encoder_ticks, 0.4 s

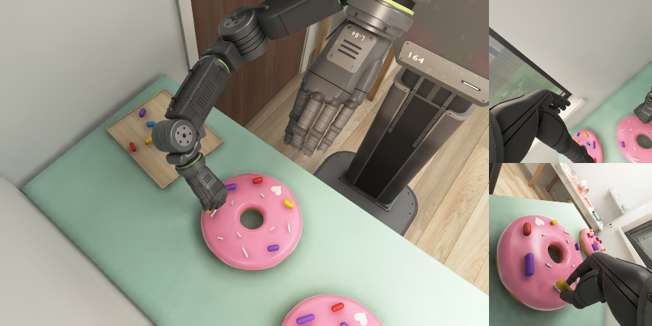R joints 50 43 -52 67 97 -72 -91, 566 -255 891, 19 2 -98, -8 100 0, 2, tips 13 29 104, 13 50 105, 5 38 53, -8 35 47, -18 34 43. L joints 147 -4 -120 73 120 -69 65, 516 -89 1324, 0 0 -100, -100 0 0, 81, tips 13 10 103, 18 -89 104, 3 -90 105, -11 -90 102, -24 -88 86. Torso joints 785. Base. Camera 783 14 1683, -38 -31 -87, -63 77 1
2612,2538,1460,2809,3155,1231,1015,2,13,29,104,13,50,105,5,38,53,-8,35,47,-18,34,43,3720,2007,686,2876,3415,1265,2791,81,13,10,103,18,-89,104,3,-90,105,-11,-90,102,-24,-88,86,785,0,0,2048

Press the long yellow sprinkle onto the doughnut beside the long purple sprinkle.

2632,2513,1435,2779,3164,1228,989,0,14,42,100,15,39,101,5,37,53,-8,35,48,-18,34,44,3719,2007,686,2876,3414,1266,2791,81,13,10,103,18,-89,104,3,-90,105,-11,-90,102,-24,-88,86,786,0,0,2048
